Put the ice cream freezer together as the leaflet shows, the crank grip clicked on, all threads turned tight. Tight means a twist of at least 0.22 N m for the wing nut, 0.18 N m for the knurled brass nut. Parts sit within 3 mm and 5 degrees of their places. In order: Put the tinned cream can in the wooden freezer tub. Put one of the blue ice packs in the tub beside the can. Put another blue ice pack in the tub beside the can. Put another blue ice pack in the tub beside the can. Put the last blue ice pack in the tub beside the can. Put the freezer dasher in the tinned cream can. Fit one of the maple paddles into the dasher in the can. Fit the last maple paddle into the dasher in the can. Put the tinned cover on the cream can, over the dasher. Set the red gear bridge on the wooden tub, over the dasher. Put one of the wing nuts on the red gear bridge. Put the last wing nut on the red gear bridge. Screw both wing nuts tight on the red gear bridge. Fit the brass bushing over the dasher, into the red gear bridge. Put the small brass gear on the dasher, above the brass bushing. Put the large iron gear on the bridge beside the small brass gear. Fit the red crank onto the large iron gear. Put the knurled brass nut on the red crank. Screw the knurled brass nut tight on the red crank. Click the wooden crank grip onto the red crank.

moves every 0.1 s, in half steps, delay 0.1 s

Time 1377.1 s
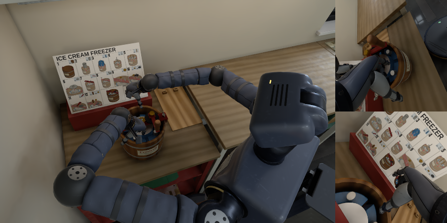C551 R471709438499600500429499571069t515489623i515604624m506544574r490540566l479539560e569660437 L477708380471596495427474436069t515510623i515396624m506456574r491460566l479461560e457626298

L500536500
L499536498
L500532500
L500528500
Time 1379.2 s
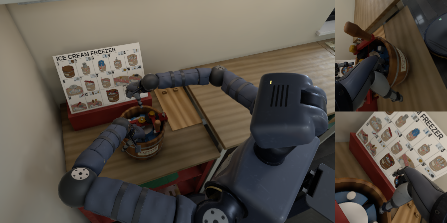C551 R472709438499600500429499571069t515489623i515604624m506544574r490540566l479539560e569660437 L476721380472596496427476436069t515510623i515395624m506456574r491460566l479461560e456634299

hold
hold
Li501504501
hold
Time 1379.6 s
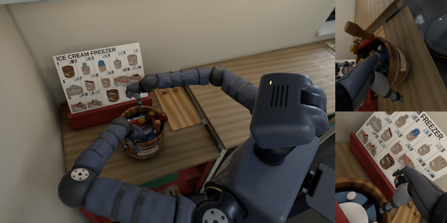C551 R472709437499600500429499571069t515489623i515604624m506544574r490540566l479539560e569660437 L476721380472596497427476436070t515510623i516393623m506456574r491460566l479461560e456634299

Li500505502
hold
Li500506502
hold
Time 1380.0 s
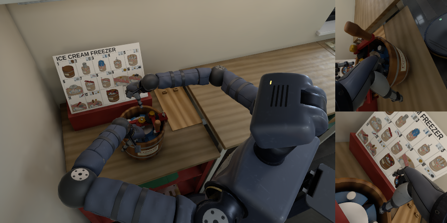C551 R472709438499600500429499571069t515489623i515604624m506544574r490540566l479539560e569660437 L476721380472596497427476436070t515510623i515394624m506456574r491460566l479461560e456634299

Li500506502
Li500506502
Li500507502
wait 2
Li501507502
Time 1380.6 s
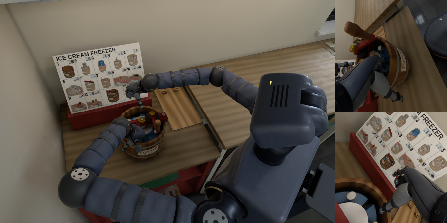C551 R472709438499600500429499571069t515489623i515604624m506544574r490540566l479539560e569660437 L476721380472596497427476436069t515510623i515395624m506456574r491460566l479461560e456634299

hold
hold
hold
hold
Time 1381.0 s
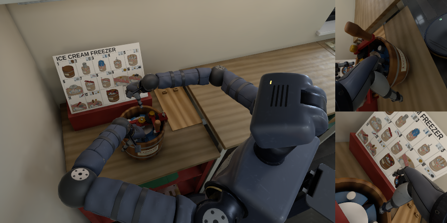C551 R472709438499600500429499571069t515489623i515604624m506544574r490540566l479539560e569660437 L476721380472596497427476436068t515510623i514396624m506456574r491460566l479461560e456634299

Li502506502
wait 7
Li502506502
Li502507502
hold
Li502508502
hold
Li502509502
hold
Li502509502
Li502510503
Li502511503
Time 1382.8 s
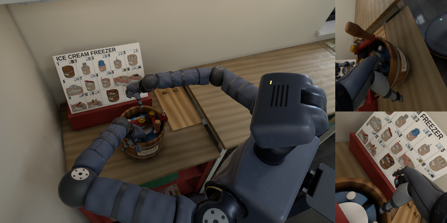C551 R472709438499600500429499571069t515489623i515604624m506544574r490540566l479539560e569660437 L476721380472596497427476436067t515510623i515399625m506456574r491460566l479461560e456634299

L494510494i502511503
Li502511502e503490509
L494508496
L494508496
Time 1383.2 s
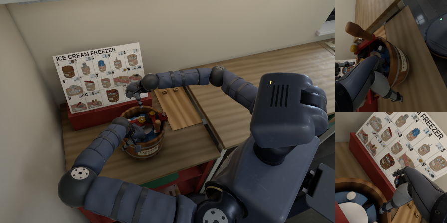C551 R472709438499600500429499571069t515489623i515604624m506544574r490540566l479539560e569660437 L476721380472596497427476436065t515510623i516404626m506456574r491460566l479461560e456633299

L494508496i501506501
L494506496
R498500501 L494504496
L495502497i500504501
L497498499
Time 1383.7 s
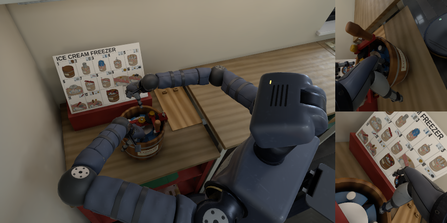C551 R472709438499600500429499571069t515489623i515604624m506544574r490540566l479539560e569660437 L476721380471596496427475436064t515510623i516406627m506456574r491460566l479461560e456633299

L499490498
L499478498i499496499
L500470500i499489498
L500466500i499488497
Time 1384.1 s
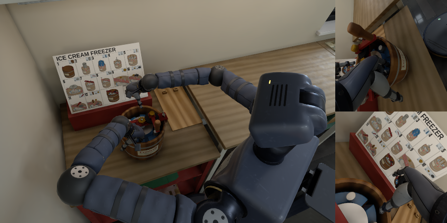C551 R471709438499600500429499571069t515489623i515604624m506544574r490540566l479539560e569660437 L475718379470595495428474436063t515510623i516407627m506456574r491460566l479461560e456630299

L500464500
L500464500
L500466500e503478495
L500466500
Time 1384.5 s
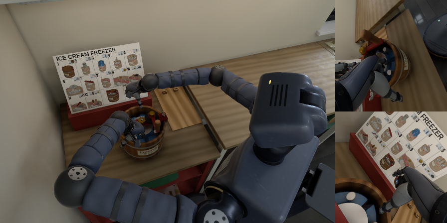C551 R471709438499600500429499571069t515489623i515604624m506544574r490540566l479539560e569660437 L475710379470595495428474436068t515510623i515397624m506456574r491460566l479461560e456626297

L502472499
hold
hold
hold
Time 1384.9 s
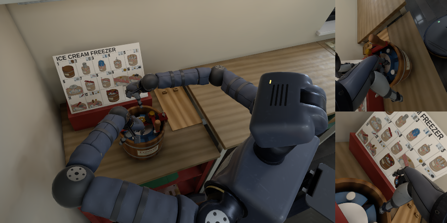C551 R471709438499600500429499571069t515489623i515604624m506544574r490540566l479539560e569660437 L475705379470595495428474436069t515510623i515397624m506456574r491460566l479461560e457625296

hold
hold
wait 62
L511500502501492491500
L522500503501486483500
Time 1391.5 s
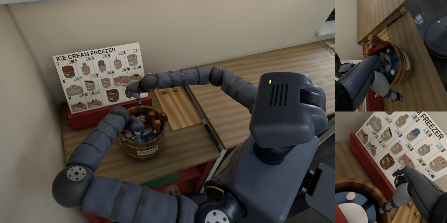C551 R471709438499600500429499571069t515489623i515604624m506544574r490540566l479539560e569660437 L475706379470595495428474436069t515510623i515397624m506456574r491460566l479461560e457625296

L527502504501482478500
L525502504501482477500
L525502504501482477500
L522502503502484480500
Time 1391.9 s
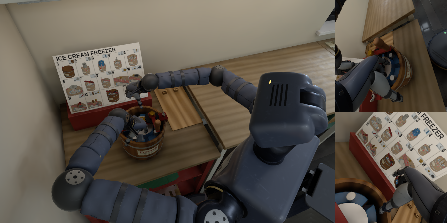C551 R471709438499600500429499571069t515489623i515604624m506544574r490540566l479539560e569660437 L482706380488599492433486427069t515510623i515396624m506456574r491460566l479461560e456629295

L515502501501490489500
hold
hold
hold
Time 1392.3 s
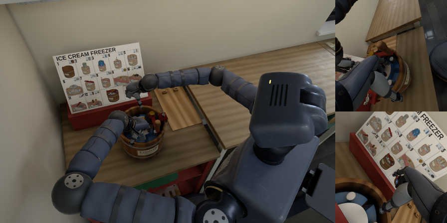C551 R471709438499600500429499571069t515489623i515604624m506544574r490540566l479539560e569660437 L485707381495600492437491423069t515510623i515396624m506456574r491460566l479461560e455630294

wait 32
L500514500502500499500
L498530501e499512504
L498540501
L503540501
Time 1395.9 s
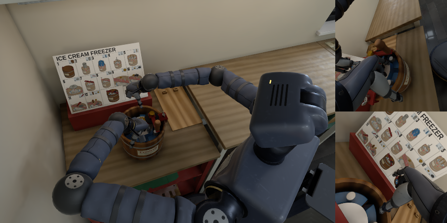C551 R471709438499600500429499571069t515489623i515604624m506544574r490540566l479539560e569660437 L484710381495600493437491422069t515510623i515396624m506456574r491460566l479461560e455632295

L508538504
L508534506
L506532506
L502528506
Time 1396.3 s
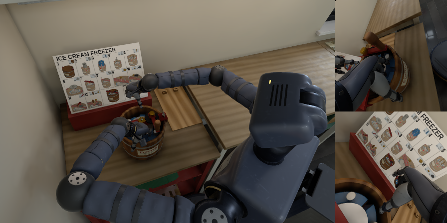C551 R471709438499600500429499571069t515489623i515604624m506544574r490540566l479539560e569660437 L485718382495600493437491423069t515510623i515396624m506456574r491460566l479461560e455636297

L499522504
L499516503e502502506
Re500498500 L500510500
L502506499
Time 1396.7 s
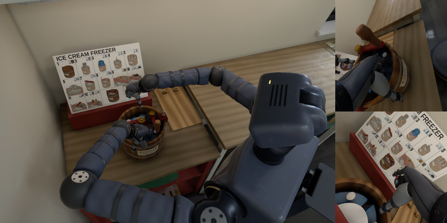C551 R471709438499600500429499571069t515489623i515604624m506544574r490540566l479539560e569661437 L486723383495600493437492423069t515510623i515396624m506456574r491460566l479461560e456639299

L500508500
hold
L499508498
hold
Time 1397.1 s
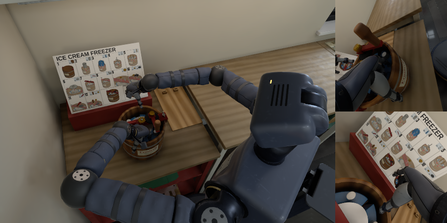C551 R472709438499600500429499571069t515489623i515604624m506544574r490540566l479539560e569660437 L486724383495600494437492422069t515510623i515396624m506456574r491460566l479461560e456638300

hold
L501506497
L503506495
hold
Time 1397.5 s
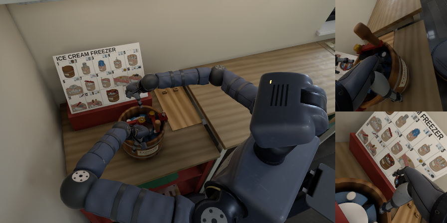C551 R471709438499600500429499571069t515489623i515604624m506544574r490540566l479539560e569660437 L486724382496600494437493422069t515510623i515396624m506456574r491460566l479461560e456639299

L503506495
L502506493
Li502501500
L503506495i502502501
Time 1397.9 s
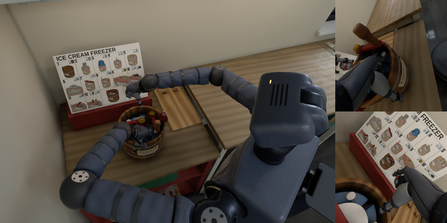C551 R471709438499600500429499571069t515489623i515604624m506544574r490540566l479539560e569660437 L486724382496600494438493422070t515510623i514394623m506456574r491460566l479461560e456638299

Li502504501
L501506496i502506502
Li502507502
Li502509503
Li502510503
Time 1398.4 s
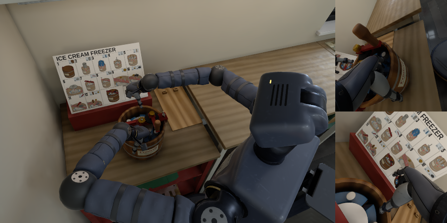C551 R472709438499600500429499571069t515489623i515604624m506544574r490540566l479539560e569660437 L486724382496600494438493422069t515510623i515395623m506456574r491460566l479461560e455638299

Li502511503
Li502512503
Li502512503
Li502512503
L498508494
L498506494i501510502
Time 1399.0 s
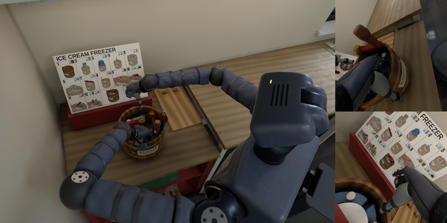C551 R472709438499600500429499571069t515489623i515604624m506544574r490540566l479539560e569660437 L486723382496600495437493422066t515510623i516401626m506456574r491460566l479461560e455638298

hold
L499506496
L499504496
hold
L497502497
L499500496i500505501
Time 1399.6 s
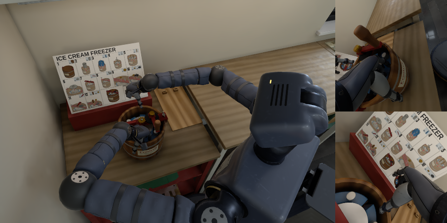C551 R472709438499600500429499571069t515489623i515604624m506544574r490540566l479539560e569660437 L486723382496600494437493422064t515510623i516405627m506456574r491460566l479461560e455638298

L499498496
L499496498i500502500
L499488498
L501476496i499493499
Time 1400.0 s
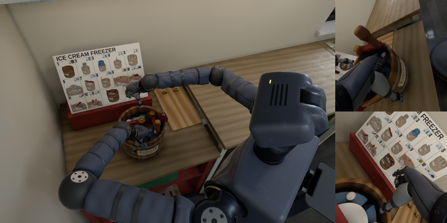C551 R471709438499600500429499571069t515489623i515604624m506544574r490540566l479539560e569660437 L486722381495600493437492423062t515510623i516410627m506456574r491460566l479461560e455637298

L497468492i499488498
L496466493i499489498
L492464496
L495464497i500497499
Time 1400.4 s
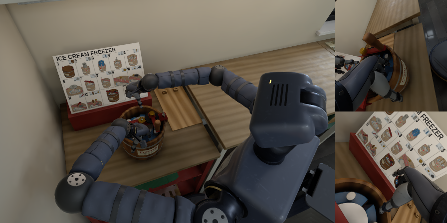C551 R471709438499600500429499571069t515489623i515604624m506544574r490540566l479539560e569660437 L485715380495600493437492422068t515510623i515398625m506456574r491460566l479461560e455633295

L497466499
L500466500
L500474500
L499488498
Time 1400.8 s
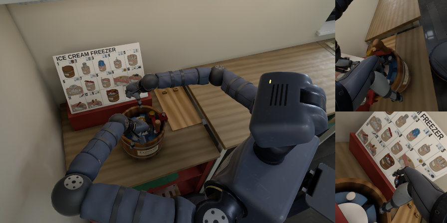C551 R471709438499600500429499571069t515489623i515604624m506544574r490540566l479539560e569660437 L485708380495600493437491423069t515510623i515396624m506456574r491460566l479461560e455630293

hold
L500500500
hold
hold
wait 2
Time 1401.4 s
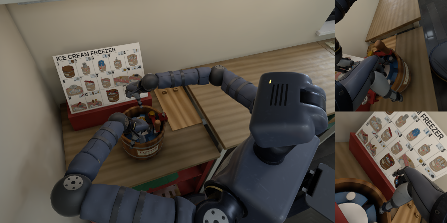C551 R471709438499600500429499571069t515489623i515604624m506544574r490540566l479539560e569660437 L485708379495600493437491423069t515510623i515396624m506456574r491460566l479461560e455630293

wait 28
L478492499505492496500
L454484496513482494500
L437478496518476492500e494510445
L431476496520474489500e496512444
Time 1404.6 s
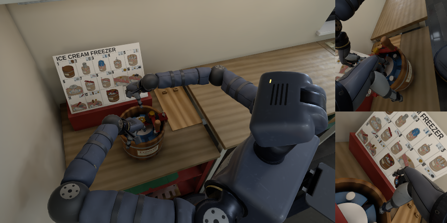C551 R471709438499600500429499571069t515489623i515604624m506544574r490540566l479539560e569660437 L479705380499600499444498417069t515510623i515396624m506456574r491460566l479461560e454632289

L429476496520472489500
L431476496520472491500
L431476496520472491500
L431476496520472491500
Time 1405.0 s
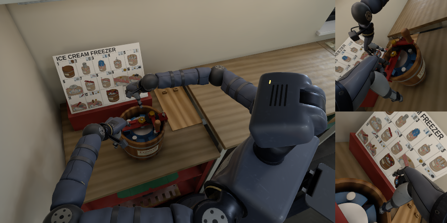C551 R471709438499600500429499571069t515489623i515604624m506544574r490540566l479539560e569660437 L464700379505599514463515408069t515510623i515396624m506456574r491460566l479461560e454635277

L429478496519472494500
L431478496520472497500
L433476495523472499500e506508462
L433478495523472499500
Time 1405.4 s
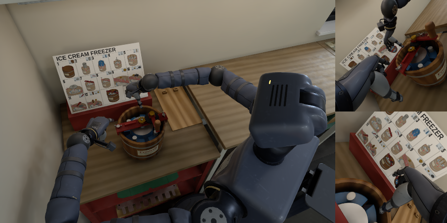C551 R471709438499600500429499571069t515489623i515604624m506544574r490540566l479539560e569660437 L449695379505595530483530406069t515510623i515396624m506456574r491460566l479461560e454639268

L433478495523472499500
L435478496521472499500
L442480496519476500500
L455484498515482499500
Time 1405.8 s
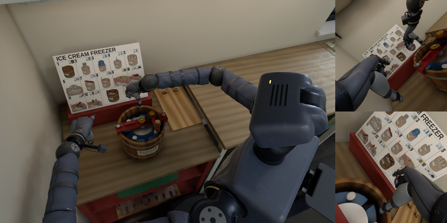C551 R471709438499600500429499571069t515489623i515604624m506544574r490540566l479539560e569660437 L434690379498589545503545411069t515510623i515396624m506456574r491460566l479461560e456642262

L475492500508488499500
hold
hold
hold
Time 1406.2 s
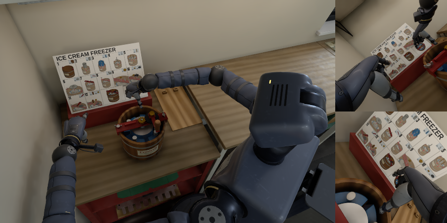C551 R471709438499600500429499571069t515489623i515604624m506544574r490540566l479539560e569660437 L429688379495587550509550414069t515510623i515396624m506456574r491460566l479461560e456643260

hold
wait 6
R503514501
R503530501
R503538501
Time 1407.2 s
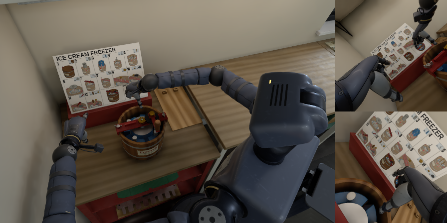C551 R472711438499600500429499571069t515489623i515604624m506544574r490540566l479539560e570662437 L429688379495587550509550414069t515510623i515396624m506456574r491460566l479461560e456643260

R501538502 L500500500
R500538500
R500536500
R500532500
